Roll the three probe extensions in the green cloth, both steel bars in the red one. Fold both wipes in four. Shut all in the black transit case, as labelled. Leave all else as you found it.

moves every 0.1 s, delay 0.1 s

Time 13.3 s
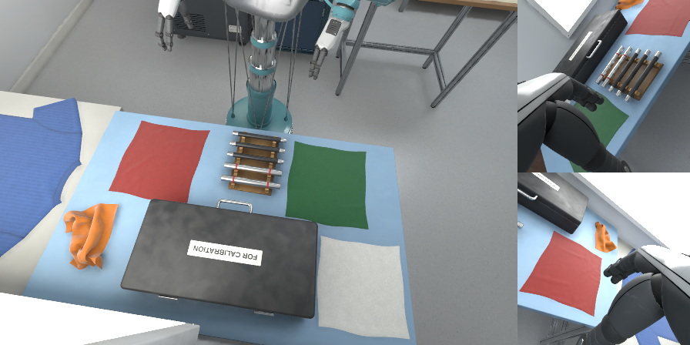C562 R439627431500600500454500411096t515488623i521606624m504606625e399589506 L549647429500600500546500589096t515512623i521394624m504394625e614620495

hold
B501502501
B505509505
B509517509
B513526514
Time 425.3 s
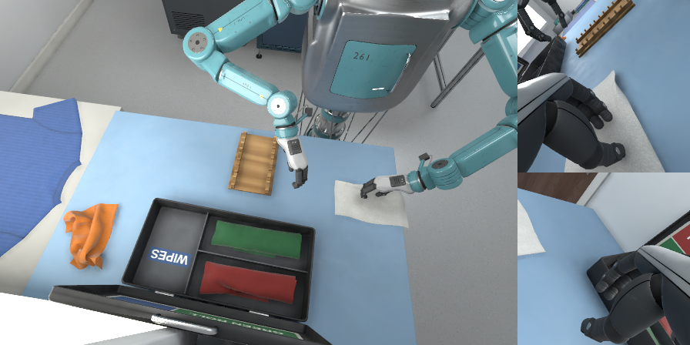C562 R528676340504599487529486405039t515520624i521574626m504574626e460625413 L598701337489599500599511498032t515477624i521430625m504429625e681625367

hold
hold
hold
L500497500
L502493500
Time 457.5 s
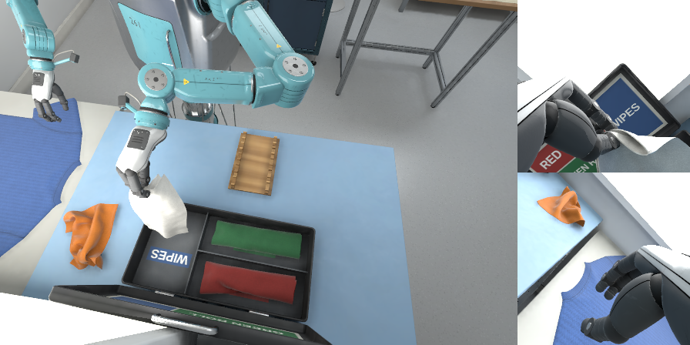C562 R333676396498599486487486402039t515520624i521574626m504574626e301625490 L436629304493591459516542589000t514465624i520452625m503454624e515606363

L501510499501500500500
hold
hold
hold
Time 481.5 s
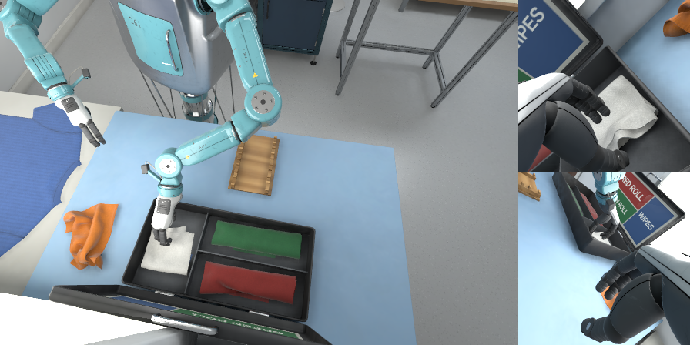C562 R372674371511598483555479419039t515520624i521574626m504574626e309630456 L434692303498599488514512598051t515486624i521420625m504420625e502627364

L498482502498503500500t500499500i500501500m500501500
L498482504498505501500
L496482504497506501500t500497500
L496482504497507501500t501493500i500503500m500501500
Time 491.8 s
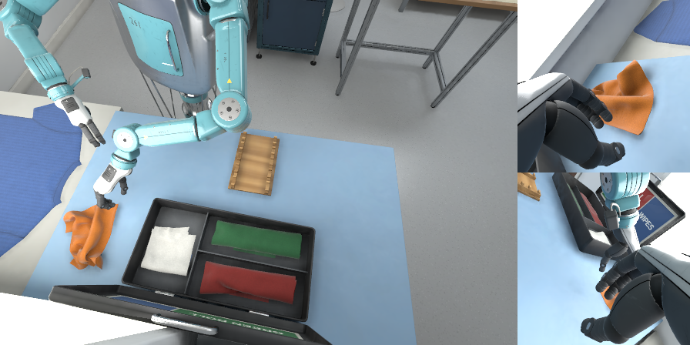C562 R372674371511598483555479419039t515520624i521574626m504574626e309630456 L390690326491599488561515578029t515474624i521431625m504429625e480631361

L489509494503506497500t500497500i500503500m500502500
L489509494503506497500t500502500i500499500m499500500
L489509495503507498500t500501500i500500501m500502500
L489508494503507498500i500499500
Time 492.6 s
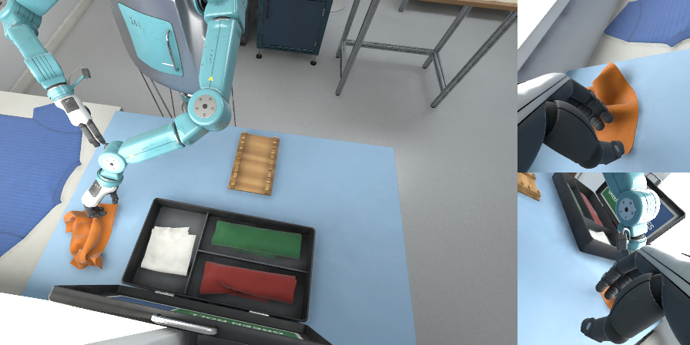C562 R372674371511598483555479419039t515520624i521574626m504574626e309630456 L382699321497600498573504568027t515474624i521432625m504432625e467629361

L498511500
L500509499
L499506499
hold
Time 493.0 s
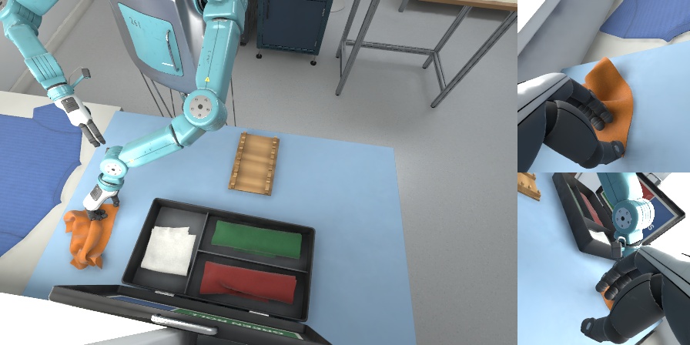C562 R372674371511598483555479419039t515520624i521574626m504574626e309630456 L381702321497600498574504567027t515474624i521432625m504432625e465631362

hold
Lt500500501
hold
L501503500500500499500
L501503500501500498500
L501503500503500497500t500498500i500501500m500502500
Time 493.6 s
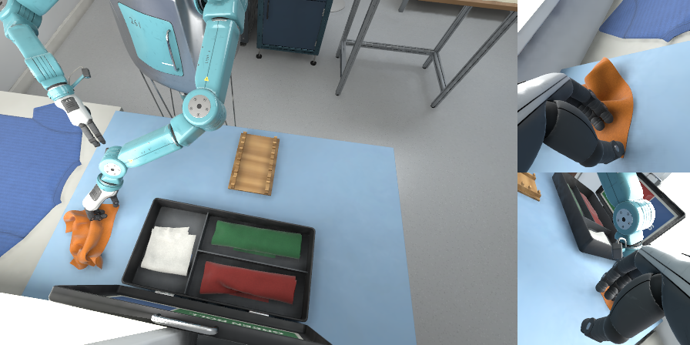C562 R372674371511598483555479419039t515520624i521574626m504574626e309630456 L381702321498600498574502567027t515474625i521432625m504432625e464630362

L500503499t500495499i500502500
L499503499t501490498i500506499m500503499
Lt501484496i500509498m500505499
L500502499t502483495i500511497m500506498
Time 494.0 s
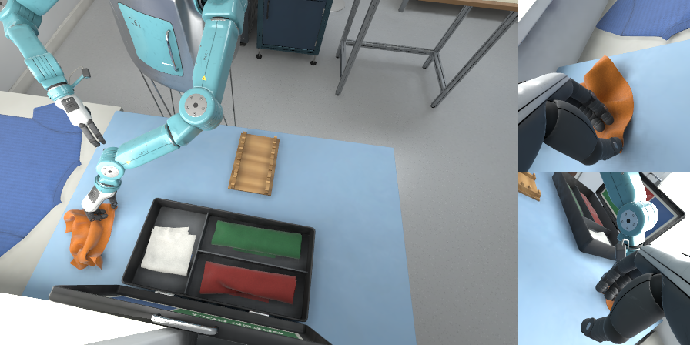C562 R372674371511598483555479419039t515520624i521574626m504574626e309630456 L380702321500600500574500567012t516464623i521438624m504436624e462630362

L500502499t501487495i500509497m500505498
L499501499t501492497i500506498m500504499
L499501499
L498500499i499506498m500502500
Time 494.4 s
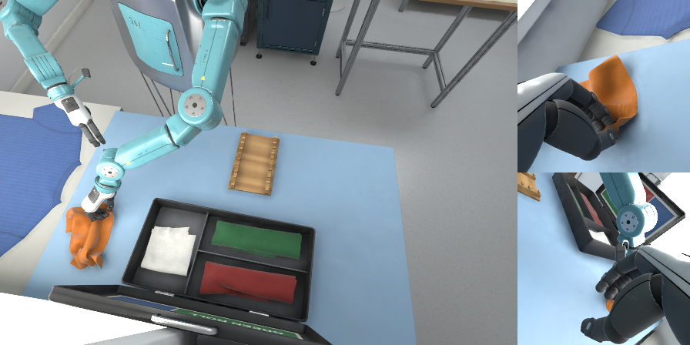C562 R372674371511598483555479419039t515520624i521574626m504574626e309630456 L380703320500600500574500567000t516457621i521443623m504441623e462630362

L498501498t501492497i499507498m500502500
L497501497m500502500
Li500508498m500502500
Lt501491497
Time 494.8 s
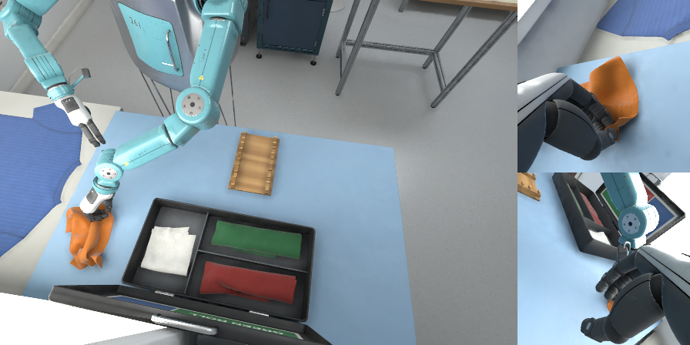C562 R372674371511598483555479419039t515520624i521574626m504574626e309630456 L379703319500600500574500567000t516457621i521443624m504443623e460630362

Lm500502500
L500501500i499508497m500503499
Lt501490496i499509497
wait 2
L501498500t501489496e502496498
L502493501499500500500e505494496
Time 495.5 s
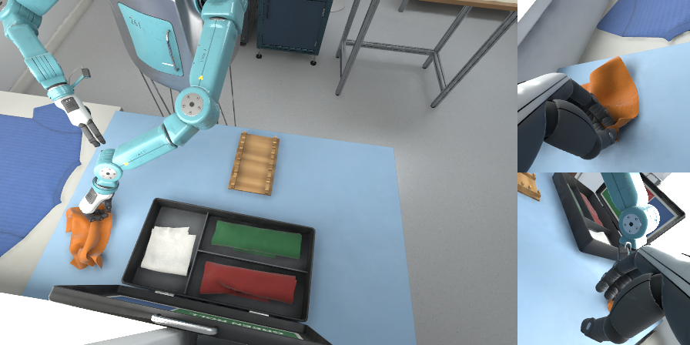C562 R372674371511598483555479419039t515520624i521574626m504574626e309630456 L379702319500600500574500567000t516457621i521443624m504444623e460629362

L502487501498500502500
L502483502i500510496m501503499
L503479502498500502500
L503476503498500502500
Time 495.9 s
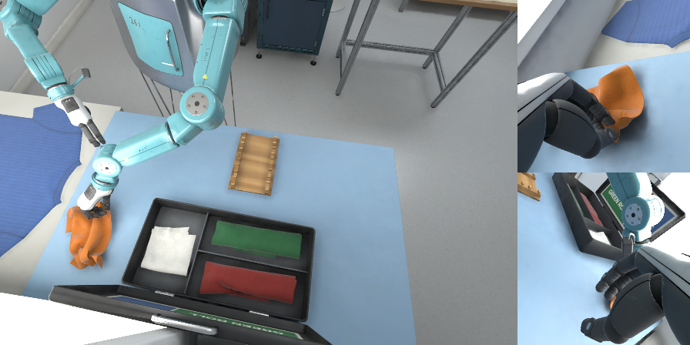C562 R372674371511598483555479419039t515520624i521574626m504574626e309630456 L380695320497600497574504567000t516456621i521443624m505444624e465627360

L504475504498500503500m500503499
L504475504498500503500
L505475504498500503500
L505475505498500502500
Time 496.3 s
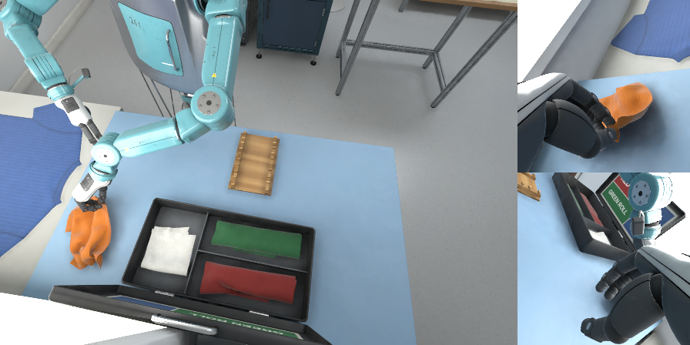C562 R372674371511598483555479419039t515520624i521574626m504574626e309630456 L382684322493600494574509567000t516456621i521443624m504444624e473624358

L505476505498500502500t502489496e513489495
L504476505498500502500
L504476504498500502500
L504475504498500502500
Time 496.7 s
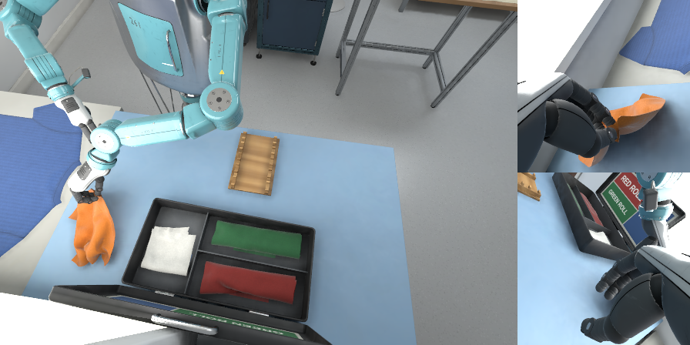C562 R372674371511598483555479419039t515520624i521574626m504574626e309630456 L384674323490599491573514567000t516456622i521443624m504444624e478620356

L505476505498500502500
L505476504498500503500i499511496
L504476505498500503500
L505476505498500502500
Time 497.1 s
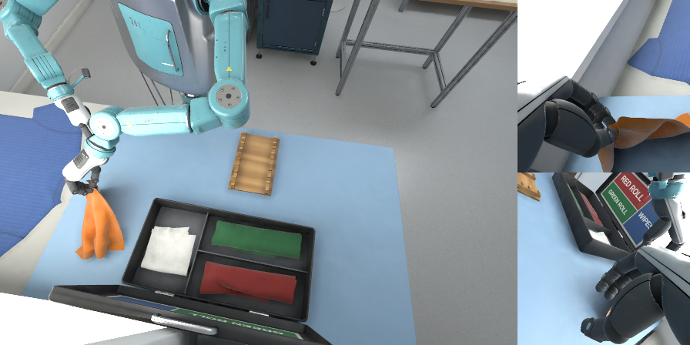C562 R372674371511598483555479419039t515520624i521574626m504574626e309630456 L385663325486598487572519566000t516456622i521443625m504444624e483617355

L505475505498500502500m500504499e509488498
L505476505498500502500
L505476506498500502500t501489495
L505476505498500502500t501488495
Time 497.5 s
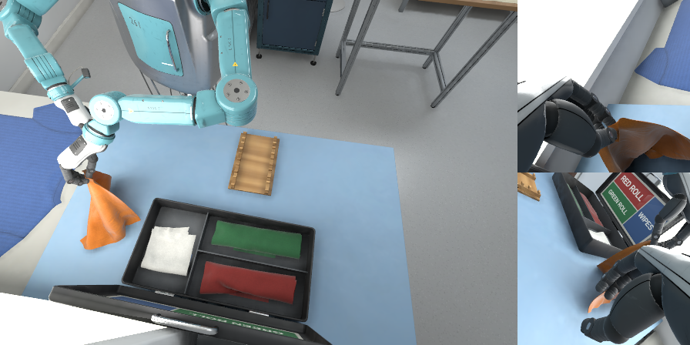C562 R372674371511598483555479419039t515520624i521574626m504574626e309630456 L388653328483597484572523566000t516456622i521443625m504445624e487612355

L505476506499500502500
L505476505499500502500
L505476505498500502500
L505477506498500502500i499512496
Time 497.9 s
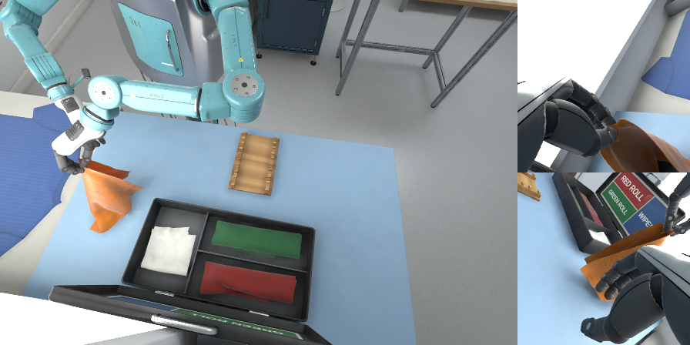C562 R372674371511598483555479419039t515520624i521574626m504574626e309630456 L390642330480596482571527565000t516456622i521443625m504445624e490609355

L504478506498500502500
L504481504e505488499
L503486503499500501500m500504498
L502490502
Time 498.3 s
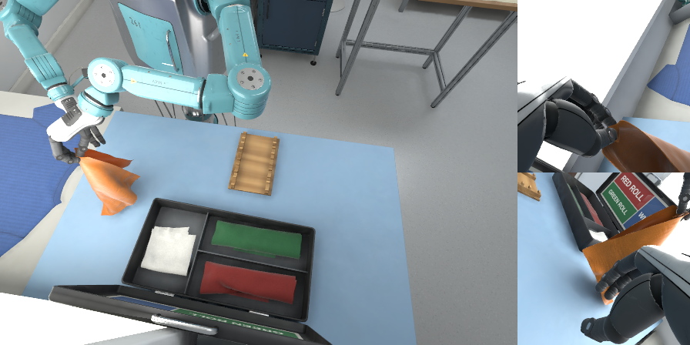C562 R372674371511598483555479419039t515520624i521574626m504574626e309630456 L391634332478595479570530564000t516456622i522443625m504445624e492605354

L501495501
hold
hold
hold
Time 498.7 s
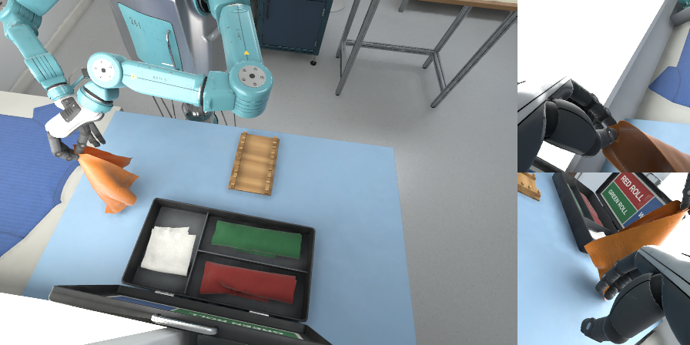C562 R372674371511598483555479419039t515520624i521574626m504574626e309630456 L392633332477595479570531564000t516456622i522443625m504445624e493604354

hold
hold
hold
hold
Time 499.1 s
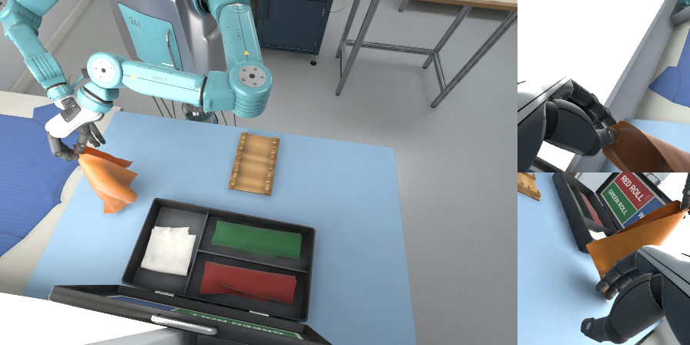C562 R372674371511598483555479419039t515520624i521574626m504574626e309630456 L392633332477595479570531564000t516456622i522443625m504445624e493604354

hold
hold
hold
hold
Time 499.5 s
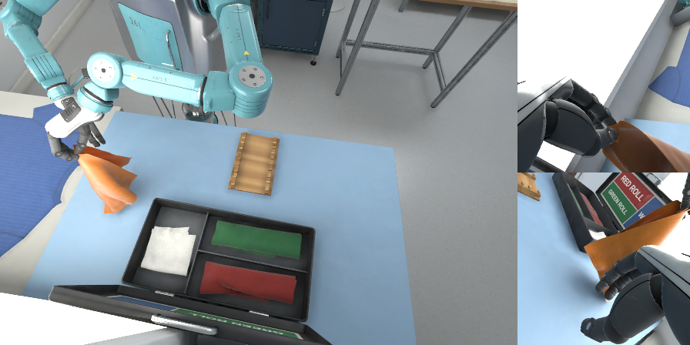C562 R372674371511598483555479419039t515520624i521574626m504574626e309630456 L392633332477595479570531564000t516456622i522443625m504445624e493604354

hold
hold
hold
hold
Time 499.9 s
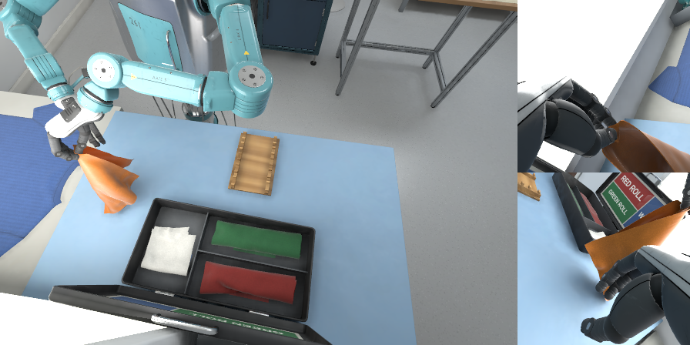C562 R372674371511598483555479419039t515520624i521574626m504574626e309630456 L391633332477595479570531564000t516456622i522443625m504445624e493604354

hold
hold
hold
hold
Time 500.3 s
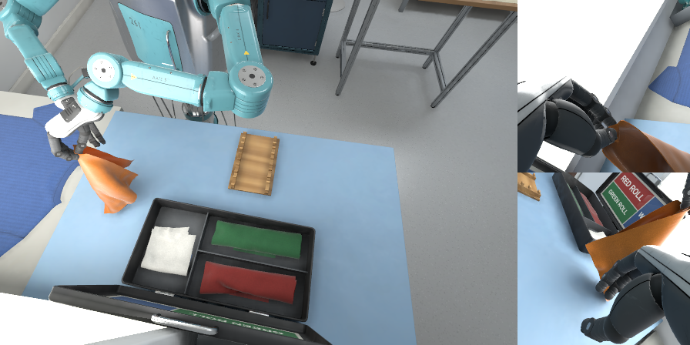C562 R372674371511598483555479419039t515520624i521574626m504574626e309630456 L391633332477595479570531564000t516456622i522443625m504445624e493604354

hold
hold
hold
hold
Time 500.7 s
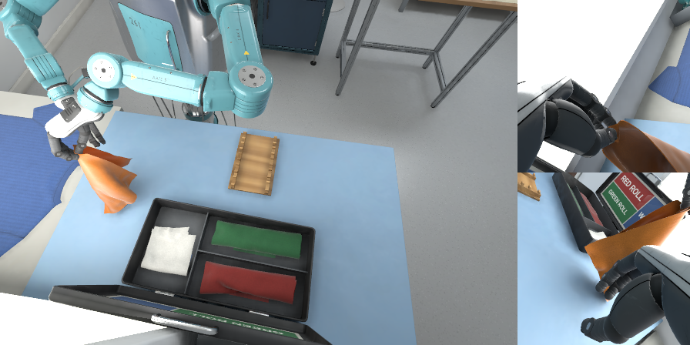C562 R372674371511598483555479419039t515520624i521574626m504574626e309630456 L392633332477595479570531564000t516456622i522443625m504445624e493604354

hold
hold
hold
hold
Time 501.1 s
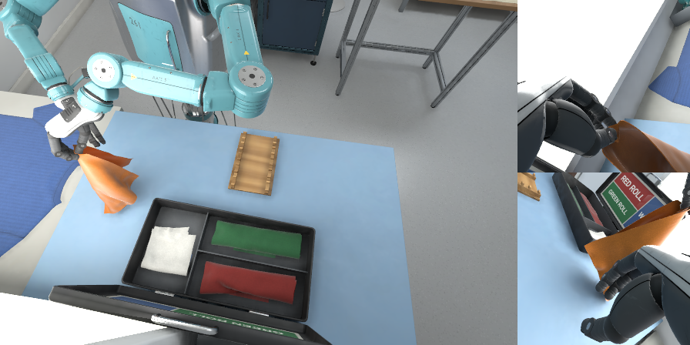C562 R372674371511598483555479419039t515520624i521574626m504574626e309630456 L392633332477595479570531564000t516456622i522443625m504445624e493604354

hold
hold
hold
hold
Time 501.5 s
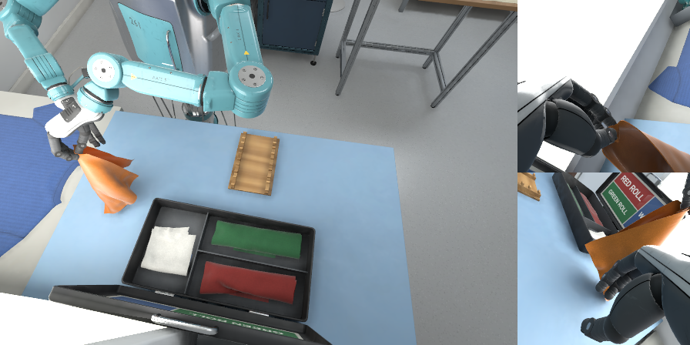C562 R372674371511598483555479419039t515520624i521574626m504574626e309630456 L392633332477595479570531564000t516456622i522443625m504445624e493604354

hold
hold
hold
hold
hold
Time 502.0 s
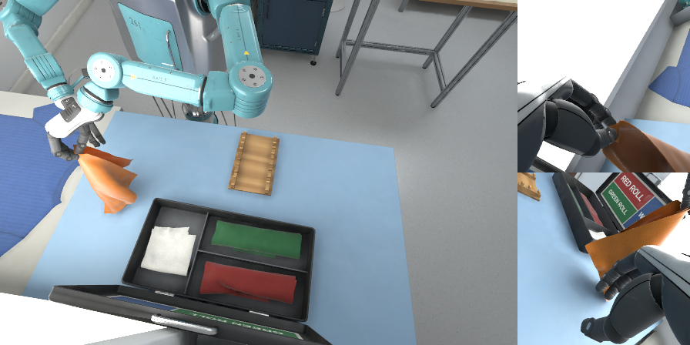C562 R372674371511598483555479419039t515520624i521574626m504574626e309630456 L392633332477595479570531564000t516456622i522443625m504445624e493604354

hold
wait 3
L500500501500499500500
L501500501500497500500
L502501502500494500500
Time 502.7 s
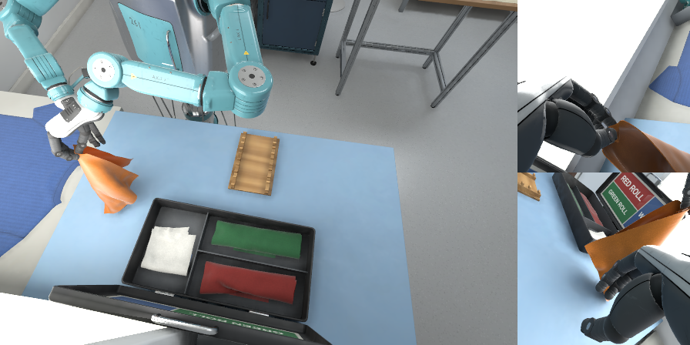C562 R372674371511598483555479419039t515520624i521574626m504574626e309630456 L392633332478595479569531566000t516456622i522443625m504445624e492604354

L502501502500492500500
L503501502500490500500
L504501503500489500500
L503501504500488500500
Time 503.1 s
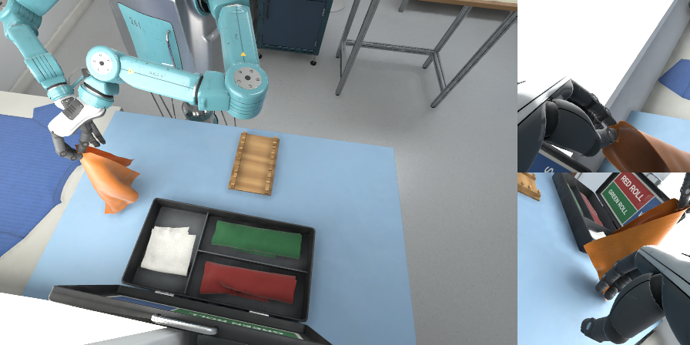C562 R372674371511598483555479419039t515520624i521574626m504574626e309630456 L393633333481595476559531575000t515456622i522443625m504445624e490605354

L503502503499488500500
L504502503499488500500
L504502504500488500500
L504503504500488500500
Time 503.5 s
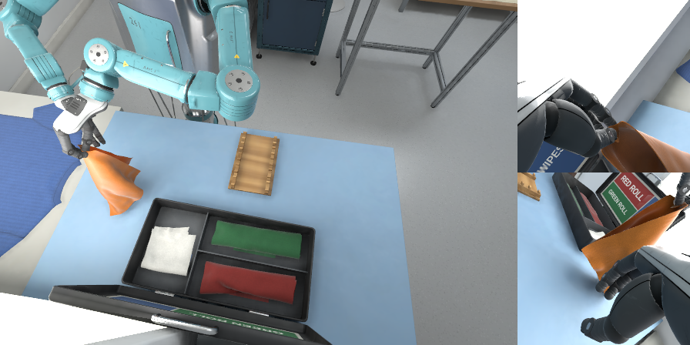C562 R372674371511598483555479419039t515520624i521574626m504574626e309630456 L395634334485595473544531584000t515456622i522443625m504445624e485606353

L504504503500489500500
L505504503500489499500
L506505504500488499500
L509508505501490500500
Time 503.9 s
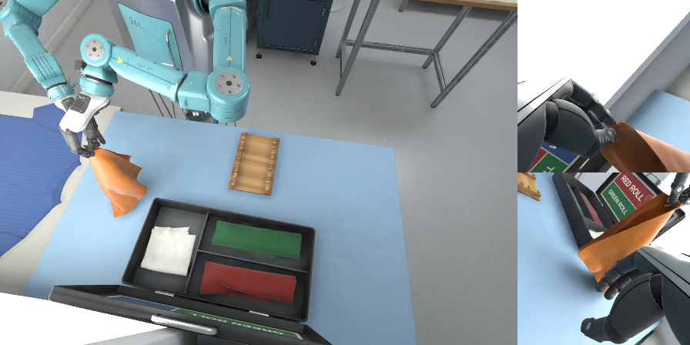C562 R372674371511598483555479419039t515520624i521574626m504574626e309630456 L397636336490595470529531590000t515456622i522444625m504445624e480608353

L512511506501492500500e502503501
R500500500 L515514507501494500500
L516517507501495499500
L516518507501496499500
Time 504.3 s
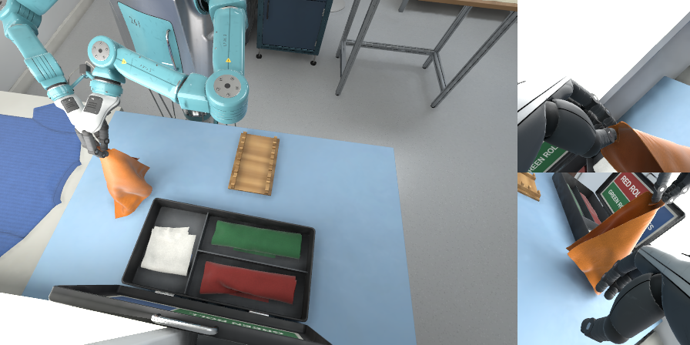C562 R372674371511598483555479419039t515520624i521574626m504574626e309630456 L403642339493595471521530593000t515456622i522444625m504445624e482611354

L516518507501496500500
L516518507501496500500
L516517507501496499500
L516517506501497499500
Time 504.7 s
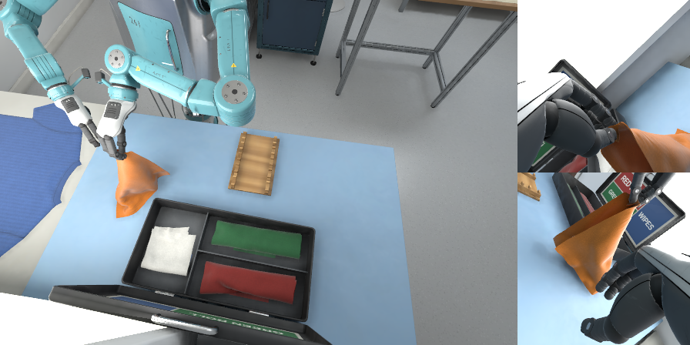C562 R372674371511598483555479419039t515520624i521574626m504574626e309630456 L410649342495596472515528595000t515456622i522444625m504445624e486615356

L516517507501497500500
L516518507501498500500
L516518507e515503503
L516518507501500500500e515503504
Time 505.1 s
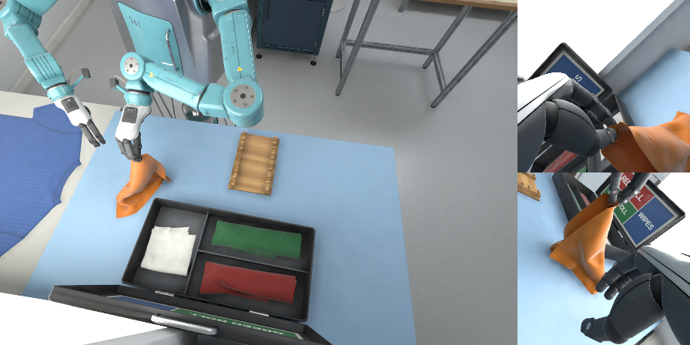C562 R372674371511598483555479419039t515520624i521574626m504574626e309630456 L417657345496596473513527595000t515456622i522444625m504445624e492618357

L515517507
L515518507501500500500
L516518507501500499500
L516518507
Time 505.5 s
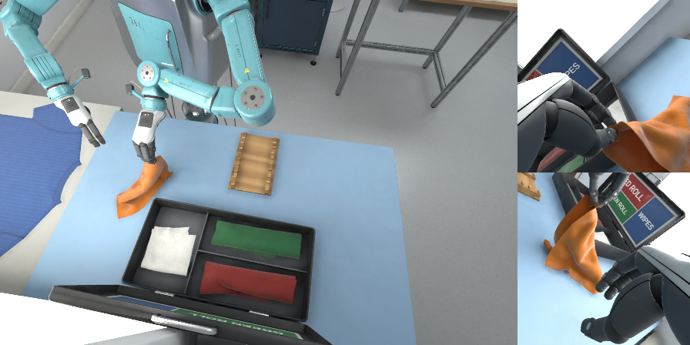C562 R372674371511598483555479419039t515520624i521574626m504574626e309630456 L424665348497597474513526596000t515456622i522444625m504445624e498621360

L515518507501500500500
L516518507
L516518507
L516518507501500500500
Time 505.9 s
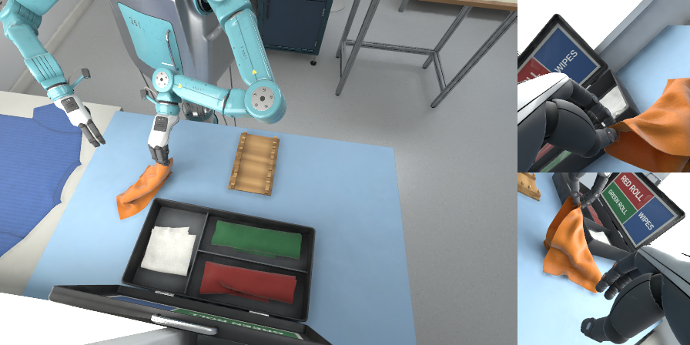C562 R372674371511598483555479419039t515520624i521574626m504574626e309630456 L431673351497597475513525596000t515456622i522444625m504445624e505623363

L516517507
L517517507501501500500
L516517507501502500500e515497507
L517517507
